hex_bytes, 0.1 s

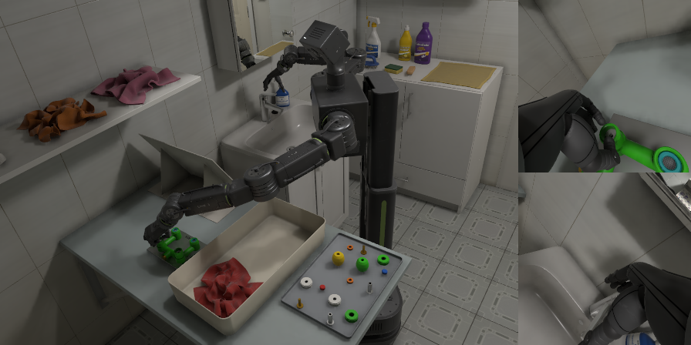R -21 831 1965, 0 100 0, -90 0 43, 81, tips 13 -10 103, 18 89 104, 3 90 105, -11 90 102, -24 88 86. L -466 983 1110, -3 96 26, 98 -3 21, 11, tips 14 -23 91, 14 -56 92, 6 -36 62, -9 -35 54, -19 -34 48. Base. Camera 1038, -6 55 83, 99 11 0

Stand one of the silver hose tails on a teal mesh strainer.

8008008008008008000008008008008008008008008008008008008008008008007F57F87C8817779803DEC8008008008008008008008008008008008007FC80D813800800800
